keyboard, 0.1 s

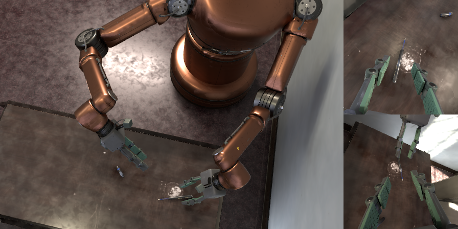R -67 1194 337, 63 68 -38, 13 -57 -81, 50. L 103 1319 241, -57 82 -8, -13 1 99, 54. Camera 1394, 3 92 40, 100 -4 0

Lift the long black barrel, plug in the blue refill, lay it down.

L> d2 r15 w1 z6
